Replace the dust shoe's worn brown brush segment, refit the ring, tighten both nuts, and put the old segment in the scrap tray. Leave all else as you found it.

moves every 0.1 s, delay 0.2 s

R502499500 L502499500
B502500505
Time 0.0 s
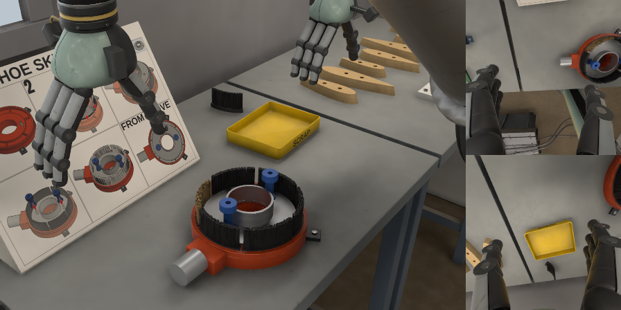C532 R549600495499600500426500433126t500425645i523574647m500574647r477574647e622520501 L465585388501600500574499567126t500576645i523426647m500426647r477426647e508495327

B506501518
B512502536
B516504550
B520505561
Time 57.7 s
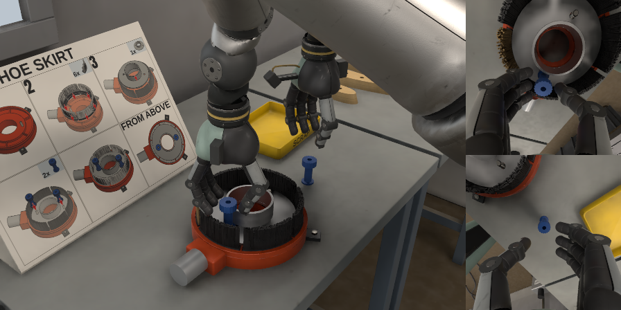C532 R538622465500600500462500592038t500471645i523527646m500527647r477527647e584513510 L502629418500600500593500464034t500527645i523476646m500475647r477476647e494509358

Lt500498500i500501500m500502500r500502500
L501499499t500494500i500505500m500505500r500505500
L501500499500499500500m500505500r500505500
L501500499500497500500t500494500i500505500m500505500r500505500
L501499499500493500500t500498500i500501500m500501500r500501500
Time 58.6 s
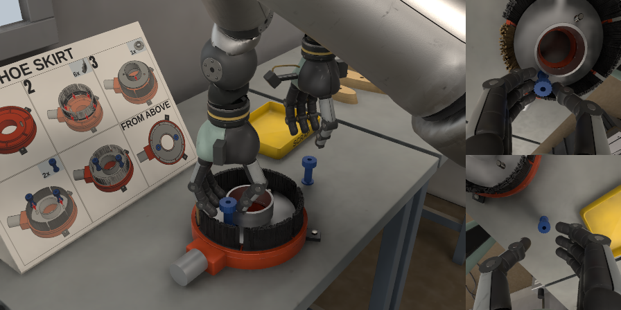C532 R538622465500600500462500592038t500471645i523527646m500527647r477527647e584513510 L502629418500600500597500477025t500521645i523481646m500479647r477481647e493510358

L500499499500447500500
L499499499500447500500m500509498e494509497
L499499498500447500500m500510497r500501500
L500499498500447500500t500489496i500501500
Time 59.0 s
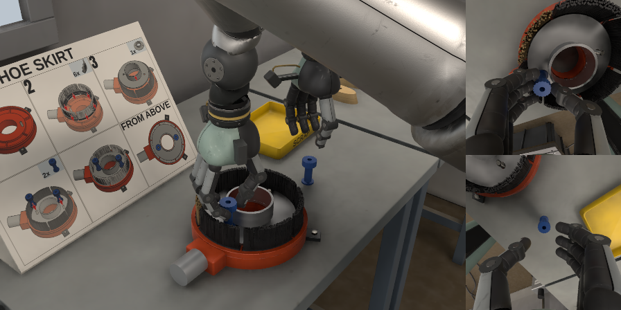C532 R538622465500600500462500592038t500471645i523527646m500527647r477527647e584513510 L502629418500600500590500544022t500519644i523486645m500479647r477487645e490514356

L500499498500447500500
L500499497500447499500r500501500e495509497
L500499497500447499500
L501499497500447500500
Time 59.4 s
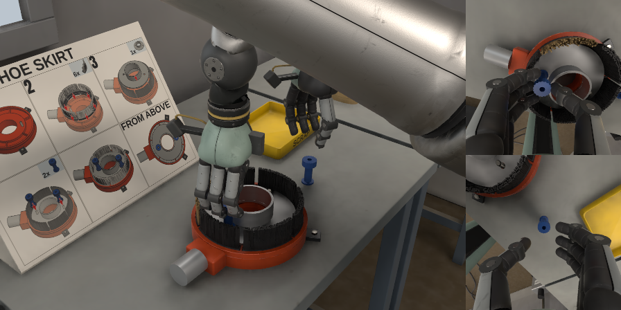C532 R538622465500600500462500592038t500471645i523527646m500527647r477527647e584513510 L502629419500600500522500598022t500519644i523487645m500479647r477488645e487519354

L501499497500447500500t500490497
L501499498500447500500m500509498r500499500e496509498
L501499498500447499500i500499500
L502500498500447499500t500491497
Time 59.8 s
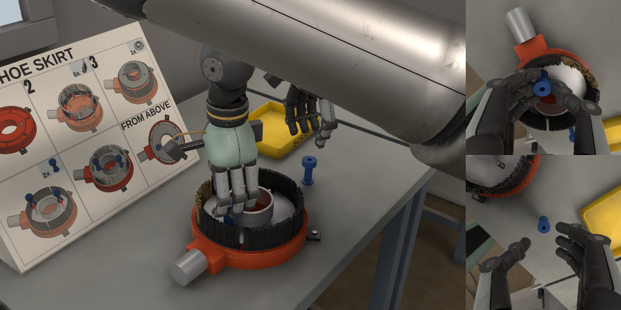C532 R538622465500600500462500592038t500471645i523527646m500527647r477527647e584513510 L502629418500600500454500589022t500519644i523487645m500479647r477489645e486523353

L502500498500447500500t500493498m500508498r500499501e497509499
L502499498500447500500i500498501m500507498r500498501
L502499498500447499500t500494498
L502500499500447499500e498506500
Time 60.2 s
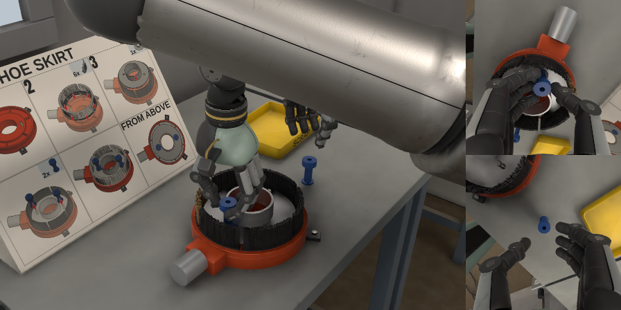C532 R538622465500600500462500592038t500471645i523527646m500527647r477527647e584513510 L502629418500600500402500520022t500519645i523487645m500479647r477487645e484528352

L502500499500447500500t500495498m500506498r500499500e502496504
L502499499500448500500i500499500r500499500
L502499500500447499500e498505499
L501500500500447499500t500494498m500507498e500500501
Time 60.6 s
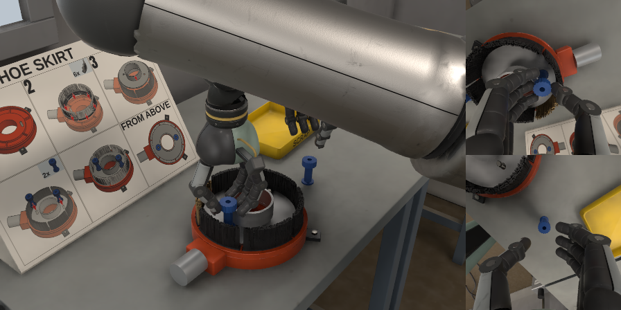C532 R538622465500600500462500592038t500471645i523527646m500527647r477527647e584513510 L502629418500600500412500452023t500519645i523485645m500479647r477486646e484528351

L501499500500447500500t500491497i500501500m500508498r500501499e501496501
L501499500500447500500t500490496i500502499r500502499
L501499500500447500500t500489496i500503499m500509497r500502499e498506500
L500499500501447500500m500510497e502496502
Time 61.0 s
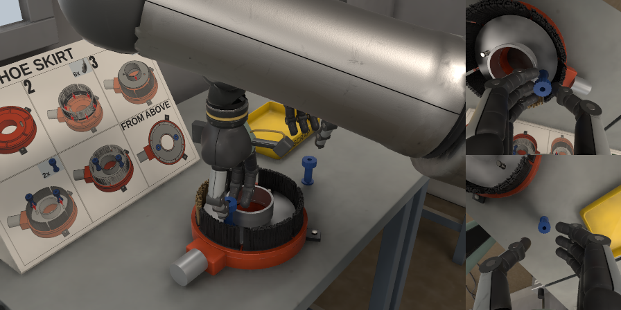C532 R538622465500600500462500592038t500471645i523527646m500527647r477527647e584513510 L502629418500600500472500404023t500520645i523485645m500479647r477486646e484528351

L500499500501446500500r500502500e502495501
L500499500500450500500t500489496
L500499500500469500500r500501500
L500499500500488500500t500490497
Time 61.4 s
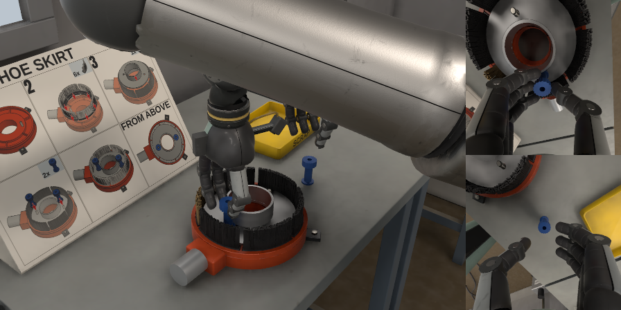C532 R538622465500600500462500592038t500471645i523527646m500527647r477527647e584513510 L502628418500600501557501418022t500519644i523487645m500479647r477488645e484529351

Lt500491497r500499500
Lt500492497i500499500m500509497
L499499499500502500500t500494498m500507498
L499499499500506500500t500498499m500502499
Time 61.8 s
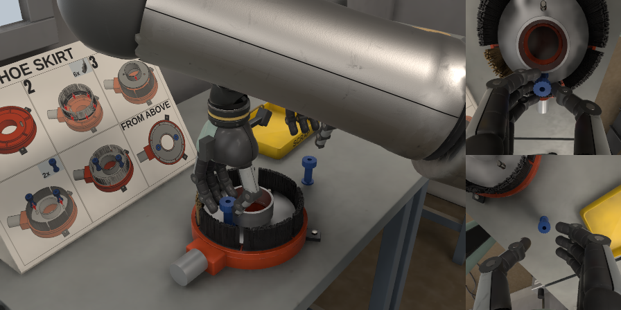C532 R538622465500600500462500592038t500471645i523527646m500527647r477527647e584513510 L502628418500600500572500430022t500519645i523487645m500479647r477488645e483529351

L500499500500513500500t500501500m500499500
L500499500500527501500e502494502
L500499499501541501500i500499500m500499500r500499500
L500499499500549500500t500500499i500498500m500499500e503491501
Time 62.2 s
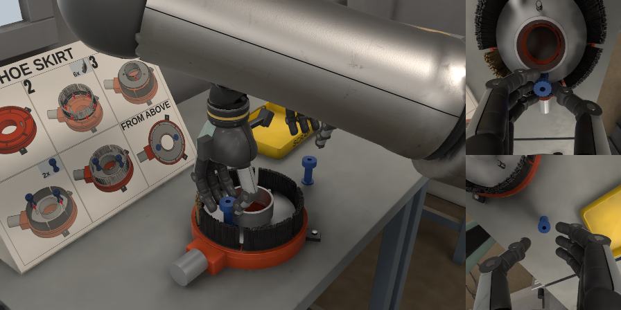C532 R538622465500600500462500592038t500471645i523527646m500527647r477527647e584513510 L502628418500600500565500424024t500520645i523486645m500479647r477488645e483529351

L500499499500551500500t500502500i500497500m500497500r500497500
L501500500500551501500t500506500i500492501m500494500r500491501e503491503
L501500499500552501500t500507500i500492501m500496500r500490501
L501499500500552500500t500504500i500493501m500499500e504491504
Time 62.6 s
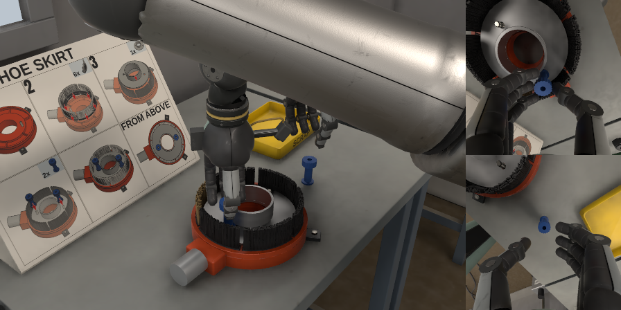C532 R538622465500600500462500592038t500471645i523527646m500527647r477527647e584513510 L502628418501600500503500400027t500522645i523485645m500477647r477486645e485526352

L501499499500551500500i500495501r500495501
L500499499500551501500m500502500
L501499499500552501500e505490505
L501499500500552500500r500499500
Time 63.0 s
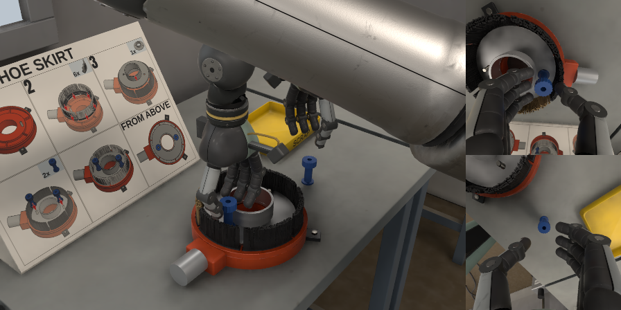C532 R538622465500600500462500592038t500471645i523527646m500527647r477527647e584513510 L502629418501600500426501433035t500527645i523476646m500474647r477477646e487521353

L501499500500551500500
L501500499500552500500e506490505
L501499499500552501500
L501499499500552501500
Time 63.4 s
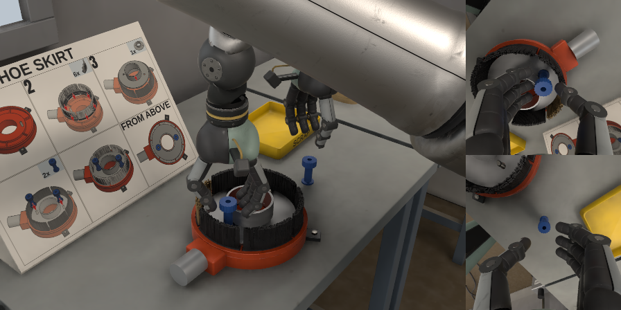C532 R538622465500600500462500592038t500471645i523527646m500527647r477527647e584513510 L502629418501600500400501495034t500527645i523475646m500475647r477476646e488518355

L501499499500552500500e506491505
L501499500500552500500
L501499500501551500500
L501499499501551500500e500501500
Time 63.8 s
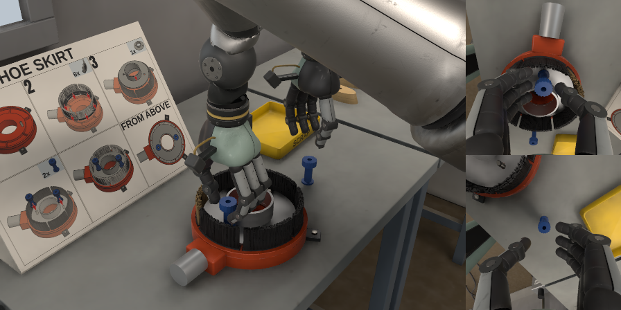C532 R538622465500600500462500592038t500471645i523527646m500527647r477527647e584513510 L502629418500600499426501567034t500527645i523475646m500475647r477475646e491513357

L500499498500551501500
L500500499500551501500e499502501
L501499499500552501500e498503500
L501499499500552501500
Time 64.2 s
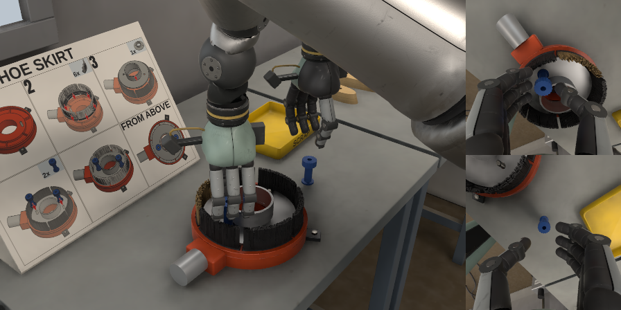C532 R538622465500600500462500592038t500471645i523527646m500527647r477527647e584513510 L502628418500600500493500600034t500527645i523475646m500475647r477475646e493511357

L501499499500552500500e500500501
L501500500500552500500e498503500
L501500499500552500500
L501499499500551501500e499502499
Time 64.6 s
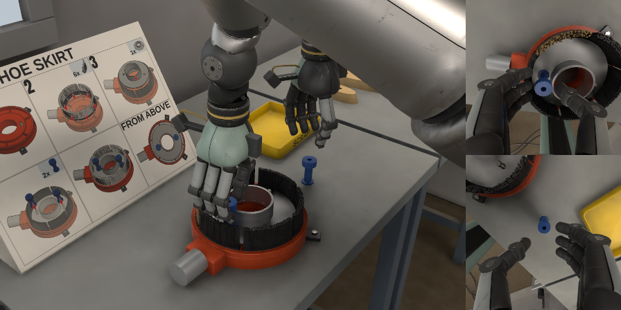C532 R538622465500600500462500592038t500471645i523527646m500527647r477527647e584513510 L502628418500600500565500576034t500527645i523475646m500475647r477475646e492511357

L501499499500551501500
L501499499500551500500
L500499500500549500500
L501499499500530500500
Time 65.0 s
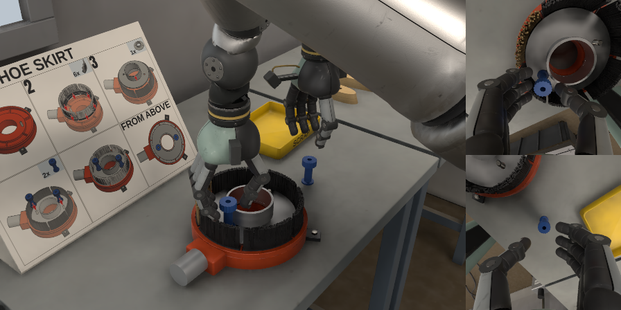C532 R538622465500600500462500592038t500471645i523527646m500527647r477527647e584513510 L502629418500600500600500509034t500527645i523475646m500475647r477475646e492511357

L500499499501510500500
hold
hold
L501500499t500499500i500501500m500502500r500501500
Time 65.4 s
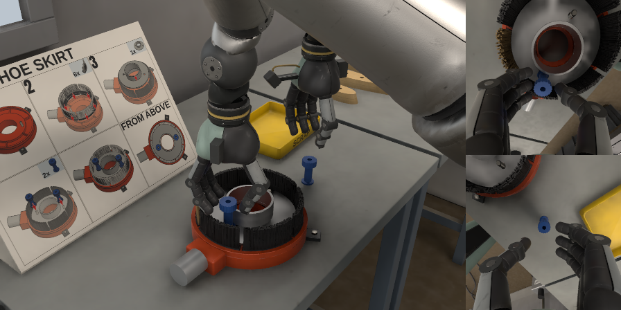C532 R538622465500600500462500592038t500471645i523527646m500527647r477527647e584513510 L502628418500600500593500463034t500527645i523475646m500475647r477475646e494509358

L501501499500499500500t500495500i500504500m500505500r500504500
L501501499500497500500m500505500
L501500500500493500500t500495500i500504500m500505500r500504500
L501499500500483500500t500495500i500504500m500504500r500504500
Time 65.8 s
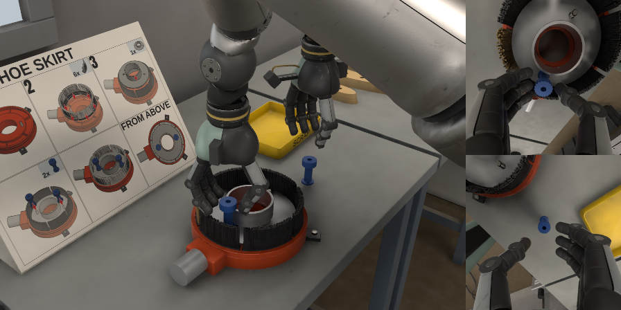C532 R538622465500600500462500592038t500471645i523527646m500527647r477527647e584513510 L502629418500600501593500464032t500526645i523476646m500477647r477476646e494509358

L501499499500471500500t500498499i500500501m500502499r500501500
L501499498500459500500t500494498i500501499m500504498r500502499
L501499499500451499500t500489496i500503499m500507498r500504499
L500499499500448499500t500489496i500504498e494509498
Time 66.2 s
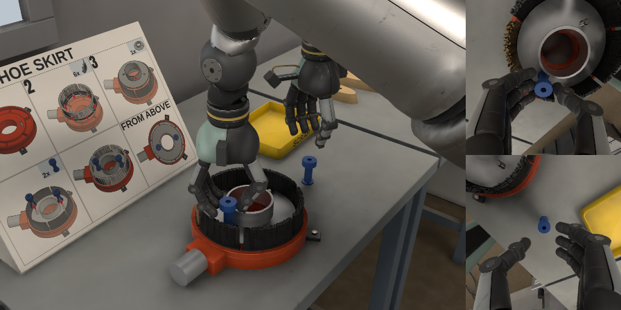C532 R538622465500600500462500592038t500471645i523527646m500527647r477527647e584513510 L502629418500600501600500497025t500522645i523480647m500479647r477481646e492512357

L500499499500447500500t500489496i500505499m500509497r500504499
L500499498500447500500m500510497r500503499
L500499498500447499500
L500499498500447499500t500489497r500502500e495510497
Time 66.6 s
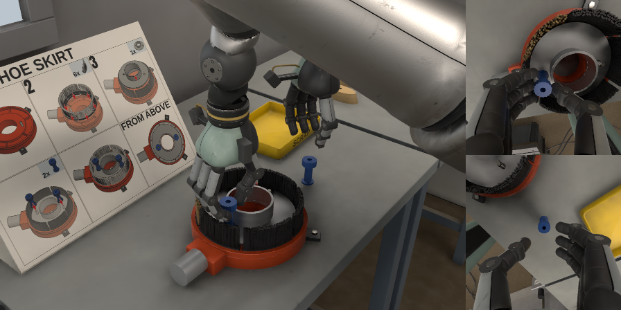C532 R538622465500600500462500592038t500471645i523527646m500527647r477527647e584513510 L502629418500600500580500560023t500520644i523484645m500480647r477484645e490515356

L501499498500447500500i500501500
L501499498500446500500
L501499498500447499500t500489496i500501500m500511497e495510497
L501499498500447499500
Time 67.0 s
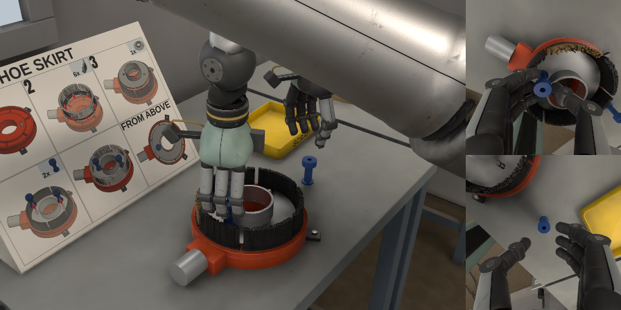C532 R538622465500600500462500592038t500471645i523527646m500527647r477527647e584513510 L502629418500600500513500599022t500520644i523486645m500480647r477487645e487520354

L501500498500447499500
L501500498500447500500e496509498
L502499498500446500500
L502499498500447499500
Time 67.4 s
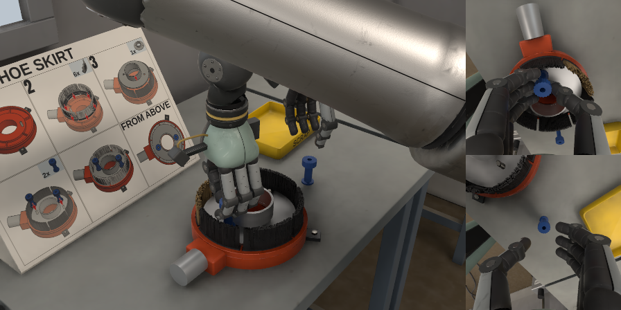C532 R538622465500600500462500592038t500471645i523527646m500527647r477527647e584513510 L502629418500600500438500579022t500520644i523487645m500480647r477487645e485524352

L502500498500447499500e497509499
L502499499500446499500
L502499499500447500500e498505500
L502500499500447500500e501497502
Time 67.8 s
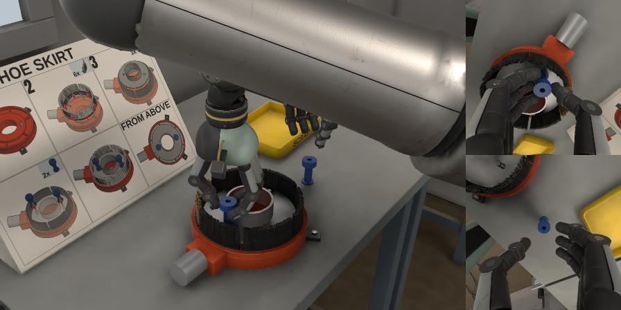C532 R538622465500600500462500592038t500471645i523527646m500527647r477527647e584513510 L502629418500600500401500510022t500520644i523487645m500479647r477487645e484528351

L502499499500447500500
L501499500500447499500e499505501
L501499500501447499500e501500502
L501499500501446500500e502495502
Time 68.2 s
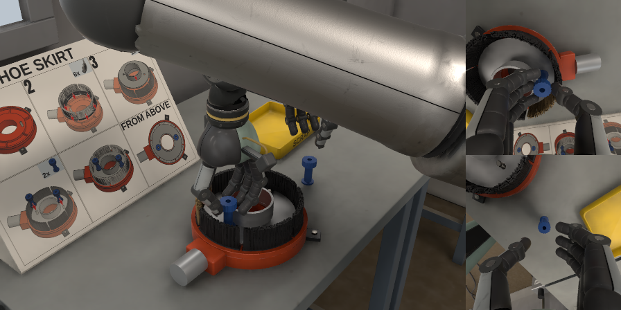C532 R538622465500600500462500592038t500471645i523527646m500527647r477527647e584513510 L502629418500600500423500436022t500519644i523487645m500479647r477487645e484528351

L501499500500447500500
L501499500500447499500e498507500
L500500500500446499500e501498501
L500499500500447500500e501497502
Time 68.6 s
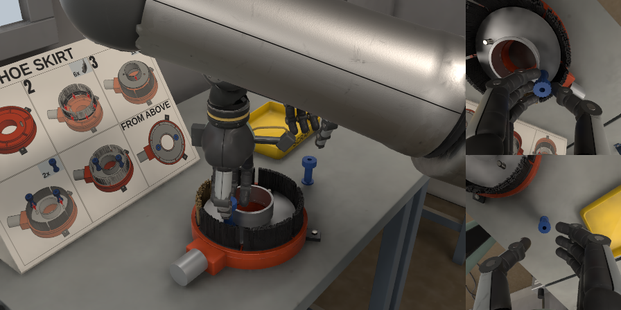C532 R538622465500600500462500592038t500471645i523527646m500527647r477527647e584513510 L502628418500600500492500400022t500519644i523487645m500479647r477487645e484528351

L500499500500451500500
L500499499500469500500e499503500
L499499499500488500500
Li500501500m500513496r500501500
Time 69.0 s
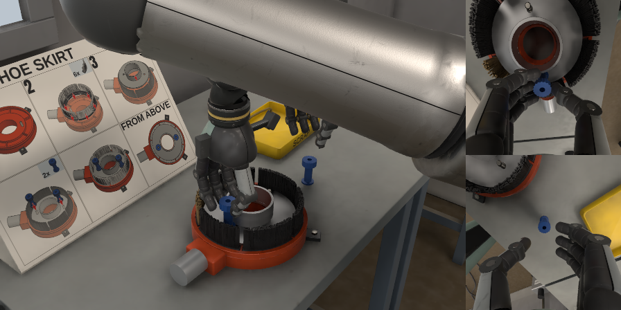C532 R539622465500600500462500592038t500471645i523527646m500527647r477527647e584513510 L502629418500600500564500423022t500519644i523487645m500479647r477487645e483529351

hold
Lt500492498m500510498
L500499499500506500500t500497499i500499500m500503499
L500499499500514501500t500501500m500499500r500499500
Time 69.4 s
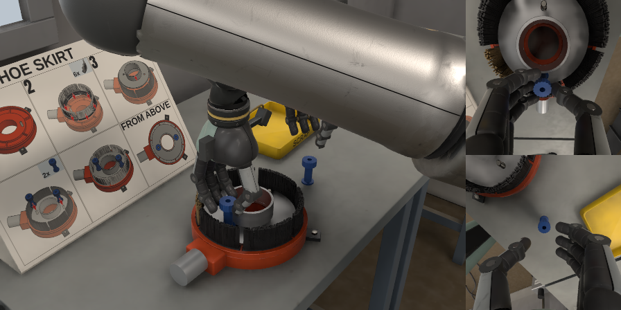C532 R538622465500600500462500592038t500471645i523527646m500527647r477527647e584513510 L502628418500600500572500431022t500519644i523488645m500479647r477488645e483529351

L500500499500528501500i500498500r500498500
L500500499500540500500t500501500i500498500m500499500e502494501
L500499499500548500500i500498500m500499500r500497500
L500499499500551501500t500503500i500496500m500497500r500496500
